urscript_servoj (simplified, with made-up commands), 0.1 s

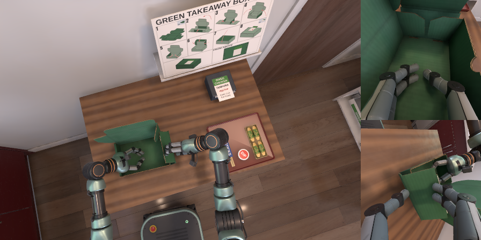R joints 34 8 76 55 -106 -62, 575 -130 115, -1 71 -70, 25 68 69, 47, tips 0 -33 145, 12 31 146, -12 31 146. L joints 28 -6 70 39 -86 13, 592 24 25, 14 -70 -70, -98 -18 -2, 8, tips 0 13 145, 12 -12 147, -12 -12 146. Torso joints 754. Base. Camera 491 -146 1147, 21 -4 -98, -20 -98 0
right: servoj([0.5984, 0.1362, 1.3237, 0.9531, -1.8543, -1.0810])
right: rq_move(161)
right: set_thumb([0.000, -0.033, 0.145])
right: set_index([0.012, 0.031, 0.146])
right: set_middle([-0.012, 0.031, 0.146])
left: servoj([0.4841, -0.1080, 1.2207, 0.6741, -1.5024, 0.2350])
left: rq_move(239)
left: set_thumb([0.000, 0.013, 0.145])
left: set_index([0.012, -0.012, 0.147])
left: set_middle([-0.012, -0.012, 0.146])
set_torso([0.754])
set_base([0.000, 0.000, 0.0000])

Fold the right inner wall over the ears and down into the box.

right: servoj([0.6181, 0.0855, 1.3008, 0.8674, -1.8550, -1.2183])
right: rq_move(159)
right: set_index([0.012, 0.032, 0.147])
left: servoj([0.4944, -0.1057, 1.1601, 0.6711, -1.4796, 0.2198])
left: rq_move(209)
left: set_index([0.012, -0.012, 0.146])
left: set_middle([-0.012, -0.040, 0.153])
set_torso([0.752])
set_base([0.000, 0.000, 0.0002])
